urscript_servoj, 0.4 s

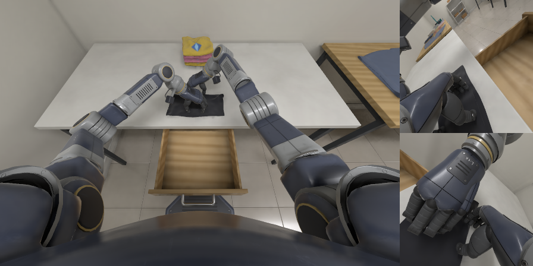R joints -8 74 -27 15 63 -79 -80, 637 19 818, -1 1 -100, 0 100 1, 52, tips 15 13 124, 21 80 125, 4 81 125, -12 81 121, -27 83 109. L joints 23 64 -71 67 89 -73 -56, 533 22 817, 0 -1 -100, 0 100 -1, 52, tips 15 -14 124, 21 -80 125, 4 -81 126, -12 -81 121, -28 -83 109. Torso joints 502. Base. Head 0 60. Camera 101 0 1346, 50 0 -87, 0 -100 0
servoj([-0.1362, 1.2879, -0.4745, 0.2654, 1.0951, -1.3827, -1.3894]) # right
rq_move(117) # right
set_thumb([0.015, 0.013, 0.124]) # right
set_index([0.021, 0.080, 0.125]) # right
set_middle([0.004, 0.081, 0.125]) # right
set_ring([-0.012, 0.081, 0.121]) # right
set_little([-0.027, 0.083, 0.109]) # right
servoj([0.4046, 1.1171, -1.2371, 1.1649, 1.5494, -1.2680, -0.9687]) # left
rq_move(118) # left
set_thumb([0.015, -0.014, 0.124]) # left
set_index([0.021, -0.080, 0.125]) # left
set_middle([0.004, -0.081, 0.126]) # left
set_ring([-0.012, -0.081, 0.121]) # left
set_little([-0.028, -0.083, 0.109]) # left
set_torso([0.502])
set_base([0.000, 0.000, 0.0000])
set_head([-0.0015, 1.0483])

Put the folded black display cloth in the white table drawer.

servoj([-0.1419, 1.2906, -0.4715, 0.2413, 1.0963, -1.3719, -1.4046]) # right
rq_move(118) # right
set_index([0.021, 0.079, 0.125]) # right
servoj([0.4008, 1.1087, -1.2382, 1.1542, 1.5458, -1.2622, -0.9786]) # left
rq_move(115) # left
set_thumb([0.015, -0.013, 0.124]) # left
set_index([0.022, -0.080, 0.125]) # left
set_base([0.000, 0.000, -0.0001])
set_head([-0.0003, 1.0463])
